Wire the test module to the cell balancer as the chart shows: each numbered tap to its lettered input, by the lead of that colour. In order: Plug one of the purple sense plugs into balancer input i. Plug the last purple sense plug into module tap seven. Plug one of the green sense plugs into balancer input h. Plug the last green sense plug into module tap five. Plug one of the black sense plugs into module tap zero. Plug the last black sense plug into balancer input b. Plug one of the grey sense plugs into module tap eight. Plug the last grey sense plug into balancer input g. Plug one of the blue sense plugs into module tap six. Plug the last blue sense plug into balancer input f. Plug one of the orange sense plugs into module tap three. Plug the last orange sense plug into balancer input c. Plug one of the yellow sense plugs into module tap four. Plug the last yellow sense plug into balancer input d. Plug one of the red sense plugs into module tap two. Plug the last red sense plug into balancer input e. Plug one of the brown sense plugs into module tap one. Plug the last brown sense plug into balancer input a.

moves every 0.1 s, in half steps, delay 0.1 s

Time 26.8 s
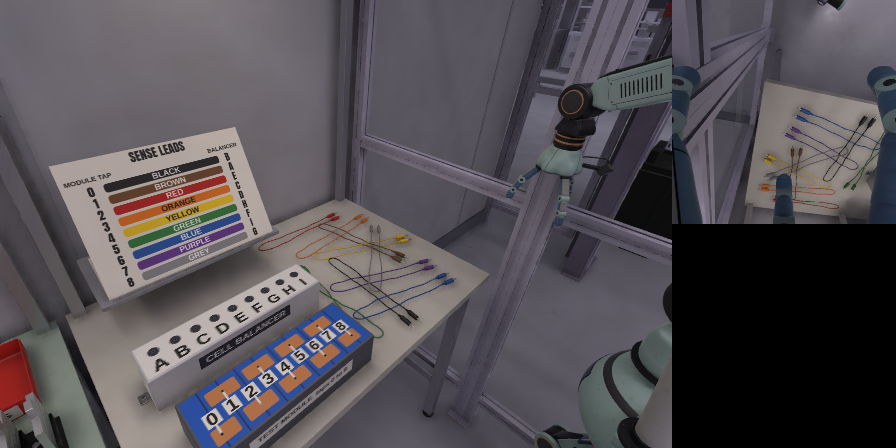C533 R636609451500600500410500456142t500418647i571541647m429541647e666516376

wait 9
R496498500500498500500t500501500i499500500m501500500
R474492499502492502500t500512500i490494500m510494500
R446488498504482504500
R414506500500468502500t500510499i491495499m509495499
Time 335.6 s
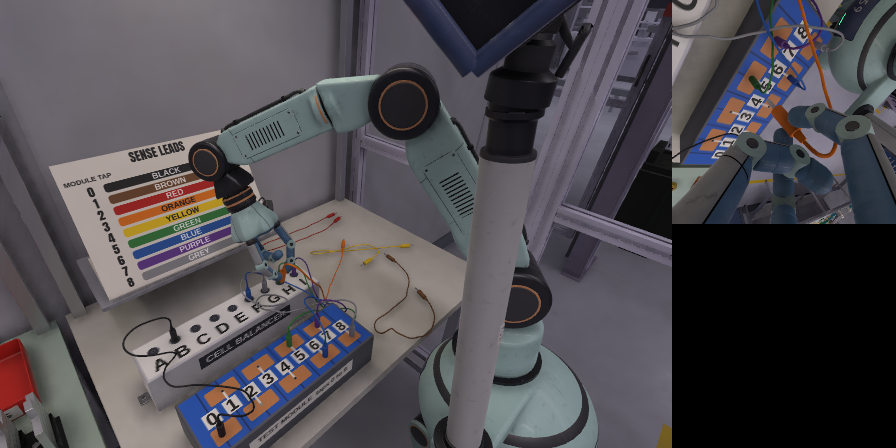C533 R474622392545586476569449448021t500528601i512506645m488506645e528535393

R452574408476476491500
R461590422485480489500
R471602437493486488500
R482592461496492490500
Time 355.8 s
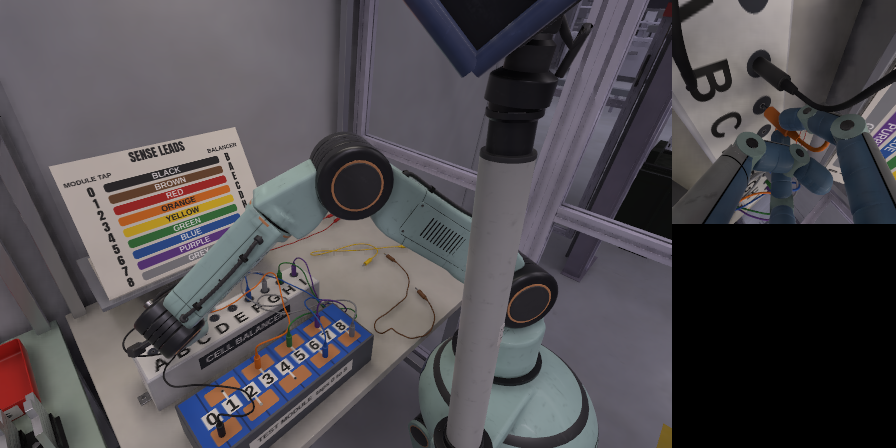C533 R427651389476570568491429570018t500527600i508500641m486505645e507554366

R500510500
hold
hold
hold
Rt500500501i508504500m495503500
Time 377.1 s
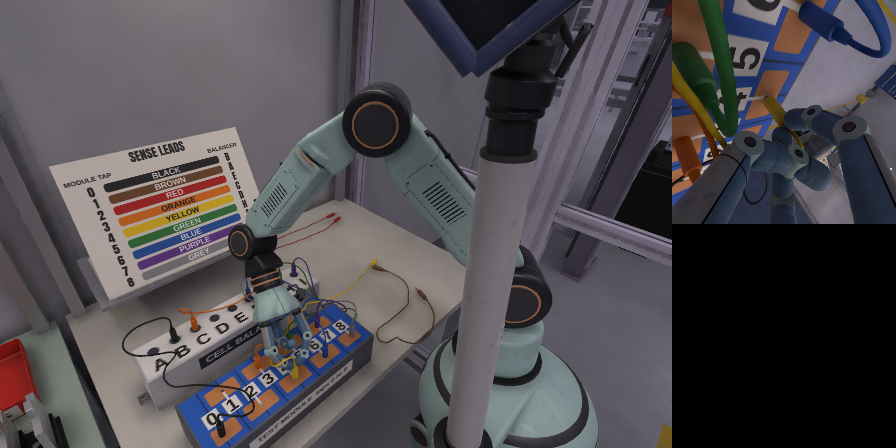C533 R485653365536572441543431442015t500528603i509503643m491503643e519542394

hold
Rt500500498m515497491
Rt500500497
Ri485496491
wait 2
R500508500
R500514498
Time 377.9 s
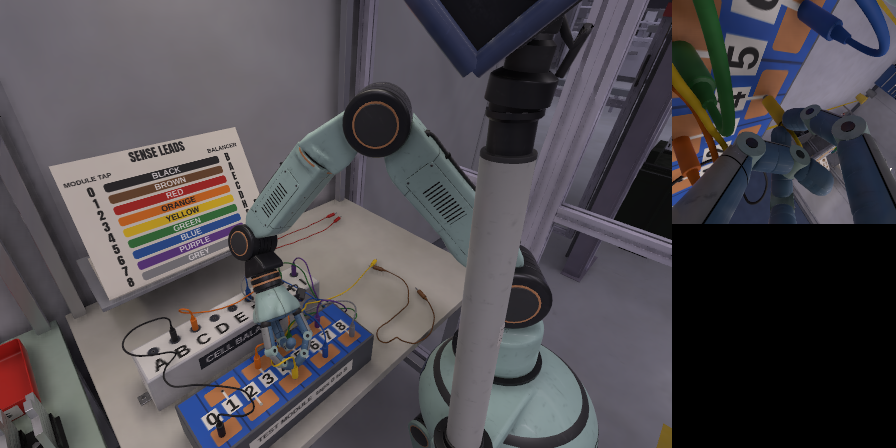C533 R485653365536572441543431442015t500528600i509502643m491502642e519542394

R500520498
R500522498
R502518500
hold
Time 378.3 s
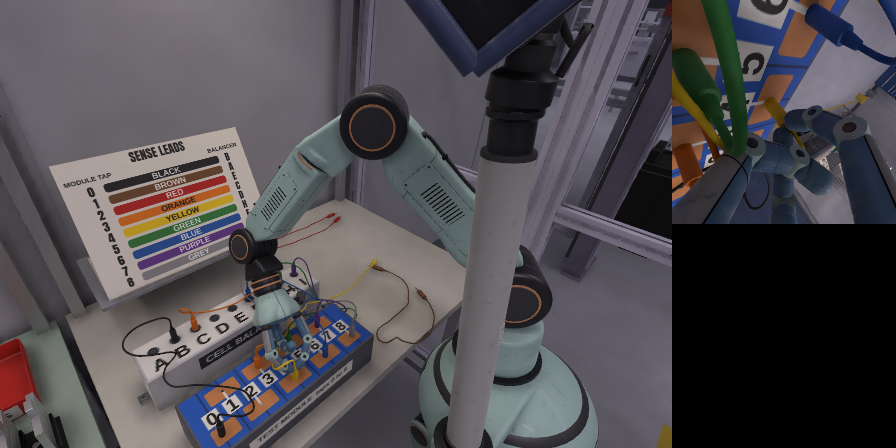C533 R485655364536572440543431442016t500528600i508505643m491505642e517544395

R502504498t500500499
R502494496
R500494498
R500496500t500500501i485496492m515497492
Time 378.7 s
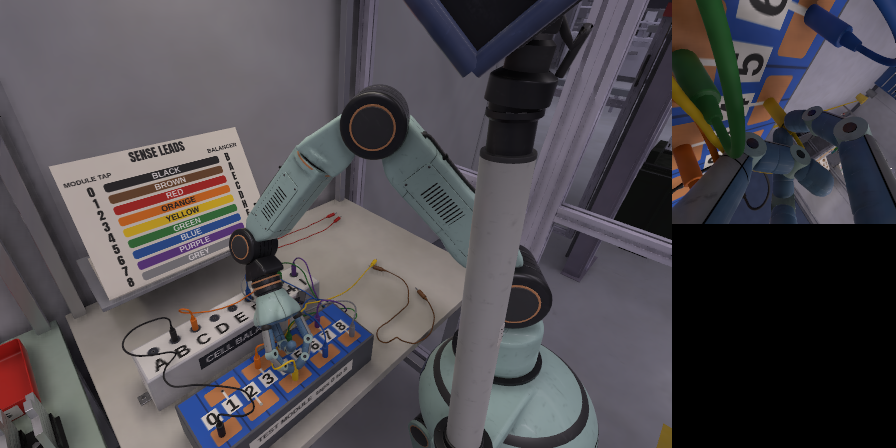C533 R485655364536572441543431442015t500528599i508504643m491503642e518543394

Rt500500502
hold
Rt500500502i503503500m496503500
Rt500500502i507504499m493504499
hold
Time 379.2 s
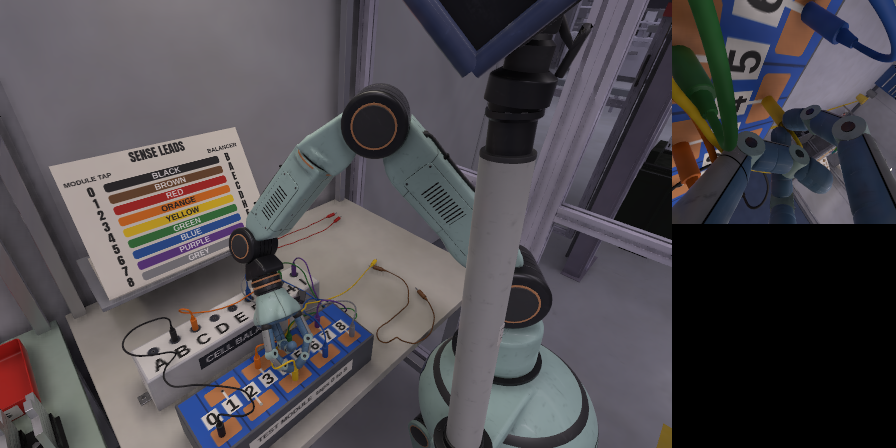C533 R485654364536572441543431442016t500528601i509503643m490503642e518543394

Rt500500498i507504499m493504499
Ri507505503m493505504
Ri503503504m497504504
Ri500501503m501502503
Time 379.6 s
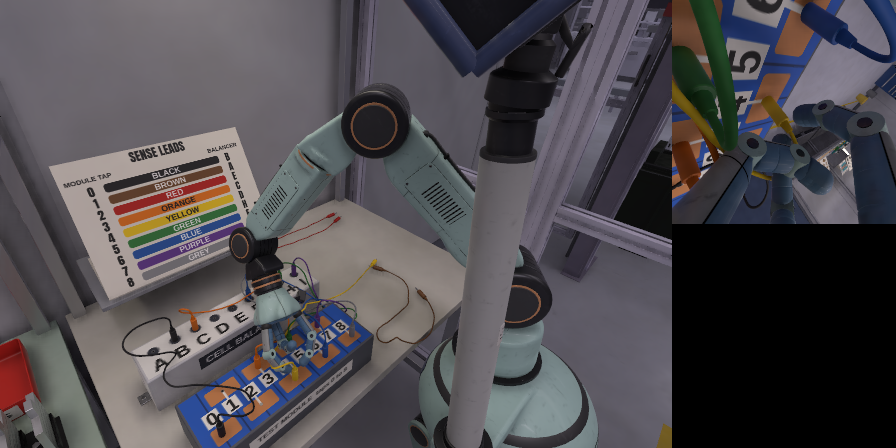C533 R485654364536572441543431442028t500528600i518509643m483507642e518543394

Ri498500502m501501503
Rt500500501m500501503
hold
Rt500500502
Rt500500502
hold
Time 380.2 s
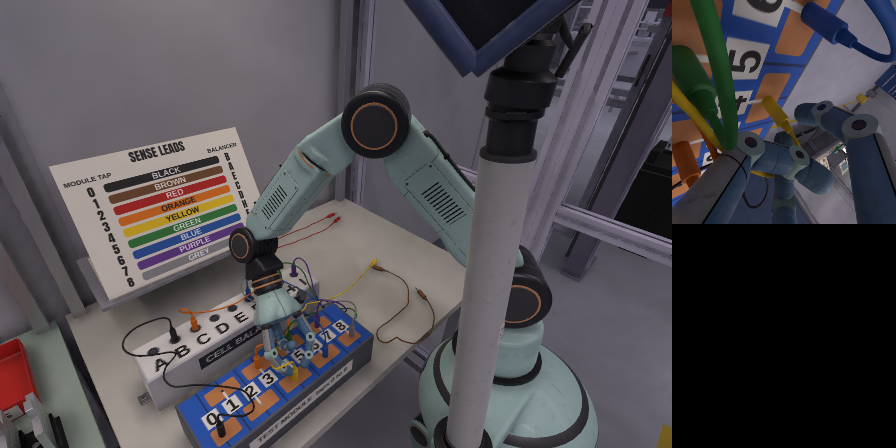C533 R485654364536572441543431442027t500528602i517509646m484509646e518543394

R500496502
R499472512504502506500
R499446528510506510500
R508430556526510509500
R519430579544514504500
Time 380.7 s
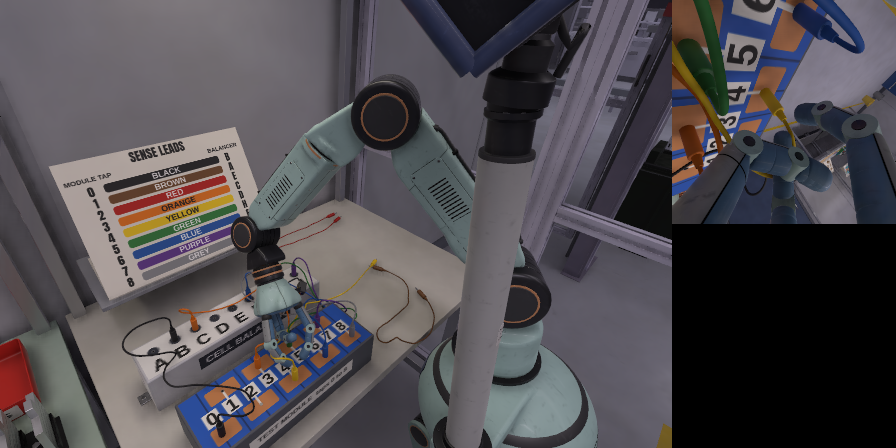C533 R485648367531576443545435439027t500528602i517509646m484508646e524538394

R528444589554518498500
R534464591556520494500
R536480589556522492500
R536490587556522492500
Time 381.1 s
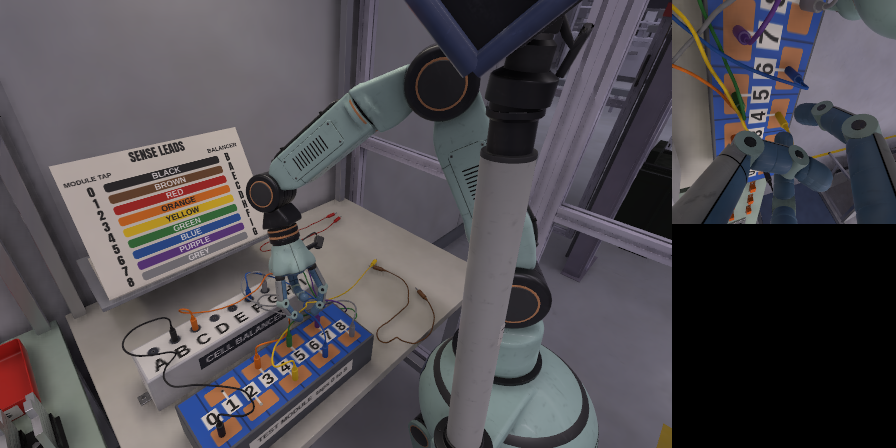C533 R490637386526592470535462414028t500528602i517509646m484509647e541526392

R538498584558522493500
R538504582558522493500
R538510580556520496500
R540514582558518497500
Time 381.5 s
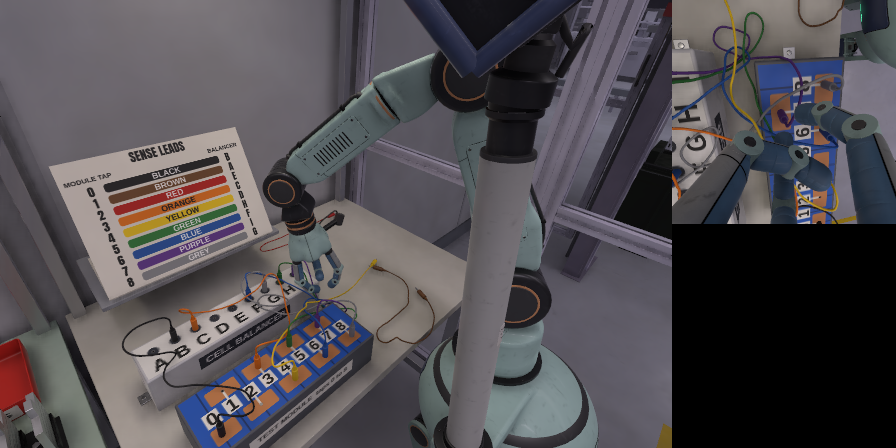C533 R499636406528596504518499402028t500528602i517509646m484509647e548523390

R544520586558518499500
R546526590558518501500
R548534596558516503500
R548538598554516508500
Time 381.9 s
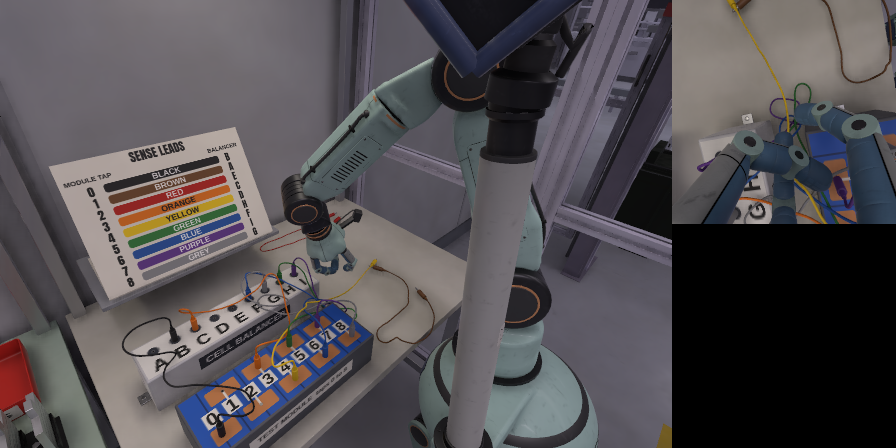C533 R508639426532587539504539408028t500528602i517509646m484509647e548523391

R550546600549516512500
R550550596541514512500
R550558594535514514500
R548566590527514515500
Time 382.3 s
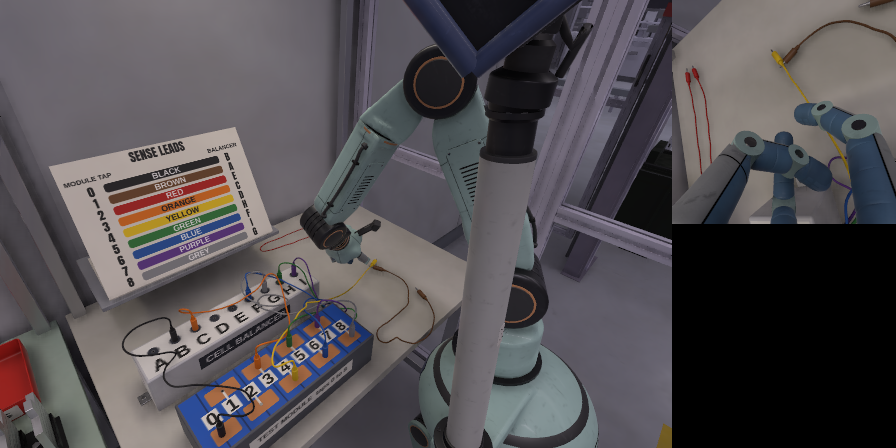C533 R519648448533571562490568428028t500528602i517509646m484509647e540528397

R546578582521514515500
R539586574515514513500
R528580553506510510500
R517566529500506504500
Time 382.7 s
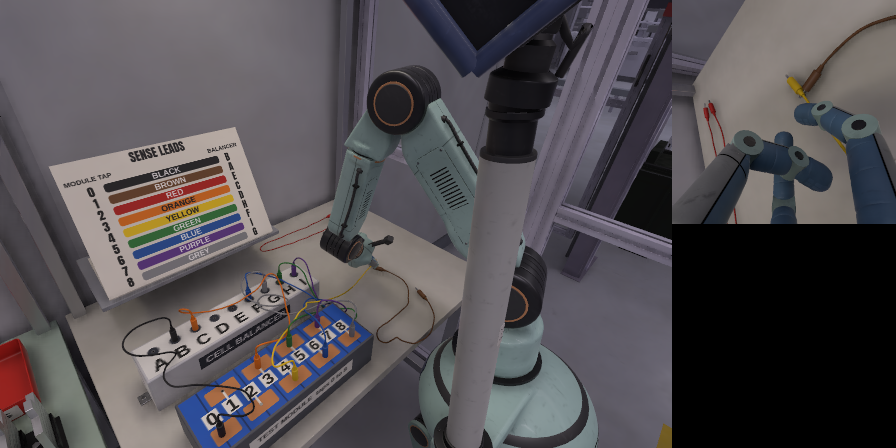C533 R529664466533564569474577441028t500528602i517509646m484509647e529540412

R508538510500502500500
hold
hold
hold
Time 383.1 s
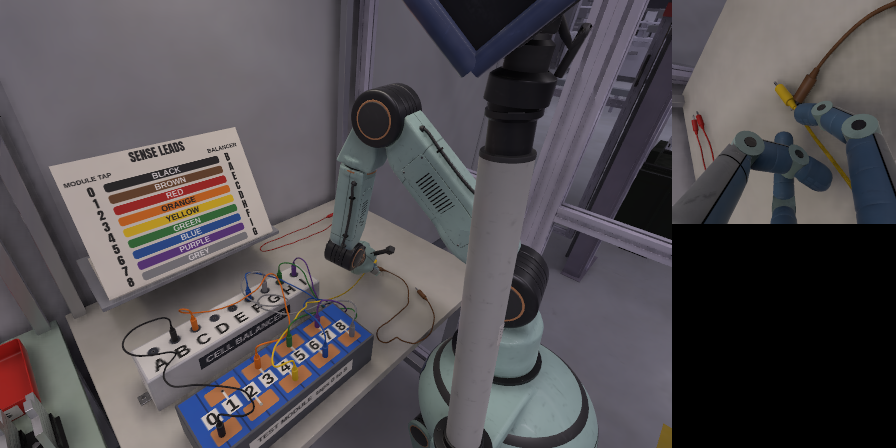C533 R531673470534564569472577442028t500528602i517509646m484509647e525547418

R509502514496500502500
R517504527492498502500
R524512539488498505500
R526520541486498507500
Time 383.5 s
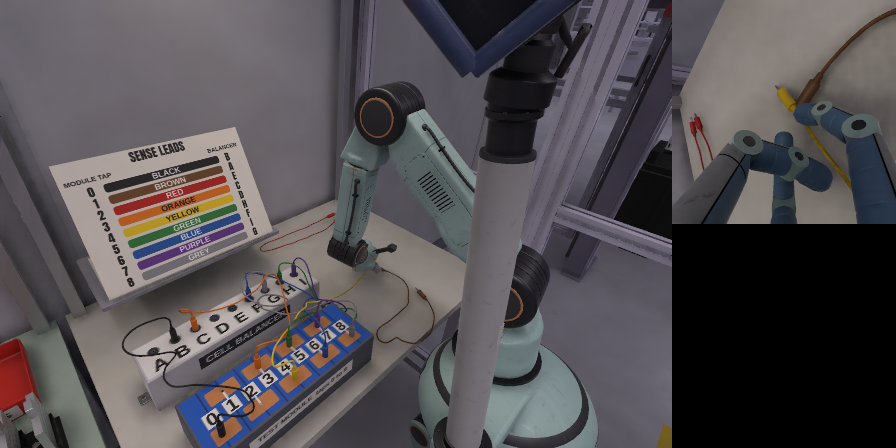C533 R533673473533567567471575440028t500528602i517509646m484509647e528547420

R519524529486496509500
R511526516488496507500
R502516506492498504500
hold
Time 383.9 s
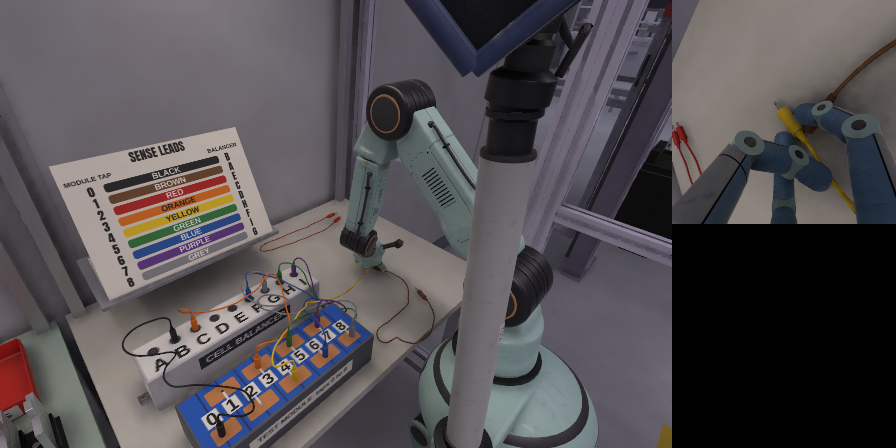C533 R537678479528574561469567433027t500528602i516509646m484509647e533547426

R500502500500500500500i500505502m499501500
Ri500508502m500501500
Ri501510503
Ri501513503
